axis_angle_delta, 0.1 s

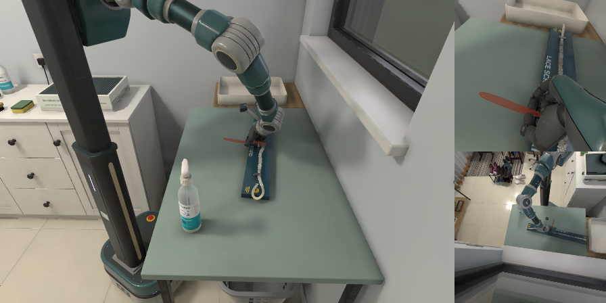R 302 -396 25, -21 39 -90, 94 33 -7, 1, tips 19 34 107, 20 56 108, 6 45 63, -10 43 56, -22 42 51. Base. Camera -494 -846 638, 67 46 -58, 56 -83 -1

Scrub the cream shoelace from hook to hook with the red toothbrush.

position: -3.2 -1.6 -0.1; rotation: 0.82 0.55 0.16 0.3; gripper: 0.0; thumb: 0.2 1.5 -0.9; index: 0.2 -1.4 -1.0; middle: 0.0 -0.1 0.0; ring: 0.0 0.0 0.0; little: 0.1 -0.1 0.1
base: 0.0 0.0 0.0
